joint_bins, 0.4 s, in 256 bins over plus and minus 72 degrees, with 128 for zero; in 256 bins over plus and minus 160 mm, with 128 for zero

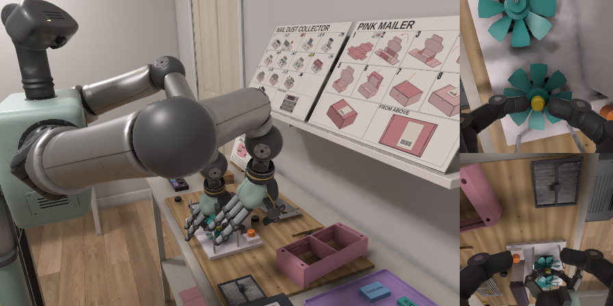R joints 126 61 -121 118 -71 23 -32, 465 -268 175, 1 25 -97, -100 1 0, 46, tips 0 -32 129, 23 100 132, 0 31 131, -23 100 131. L joints 112 -16 -120 92 -69 18 -2, 448 -59 62, 10 24 -97, 96 -27 3, 17, tips 0 20 129, 23 -91 138, 0 -15 131, -23 -90 138. Torso joints 662. Base. Camera 145 -936 614, 35 88 -32, 92 -39 -4

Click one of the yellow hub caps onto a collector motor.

128 128 128 128 128 128 128 93 128 128 128 128 128 128 128 128 128 128 128 128 129 130 129 130 129 128 128 35 128 126 128 128 120 121 128 128 128 128 119 121 128 128 128 128
